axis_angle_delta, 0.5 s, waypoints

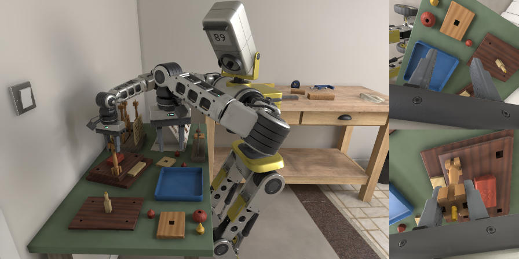R 569 -34 163, 0 -1 -100, 85 -53 1, 29. L 371 289 307, 0 1 -100, 100 -2 0, 48. Base. Camera 461 934 633, -22 -89 -39, -97 24 0

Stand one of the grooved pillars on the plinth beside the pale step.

right position: 0.0 0.0 -0.1; rotation: -0.60 -0.68 0.43 0.1; gripper: 4.6
base: 0.0 0.0 0.0
